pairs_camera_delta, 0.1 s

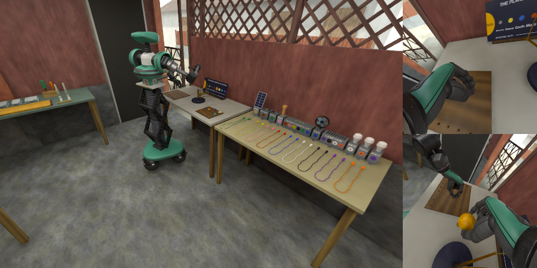R -135 -672 2255, -21 87 45, -44 -50 75, 28, tips 15 17 124, 15 75 125, 6 45 63, -10 42 56, -22 42 51. L -284 -622 2399, 30 87 38, -40 48 -78, 0, tips 16 -42 122, 23 -55 124, 6 -55 124, -10 -41 65, -21 -39 58. Base. Camera 1659, -1 -85 -53

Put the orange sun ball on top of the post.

R: position x=+26 y=+3 z=-23 rotation rx=+2.5 ry=-2.2 rz=-8.8 grip=-16 thumb thumb_x=+1 thumb_y=+12 thumb_z=-2 index index_x=+1 index_y=-12 index_z=-2 middle middle_x=+0 middle_y=-1 middle_z=+1 ring ring_x=-1 ring_y=+0 ring_z=+1 little little_x=+1 little_y=+0 little_z=+0 | L: position x=+3 y=+3 z=-3 rotation rx=+0.9 ry=-0.1 rz=+0.3 grip=+6 thumb thumb_x=+0 thumb_y=+6 thumb_z=+3 index index_x=+1 index_y=-2 index_z=+2 middle middle_x=+0 middle_y=-2 middle_z=+2 ring ring_x=+0 ring_y=+0 ring_z=+1 little little_x=+0 little_y=+0 little_z=+2 | base forward=+0 left=+0 turn_left=+0.0
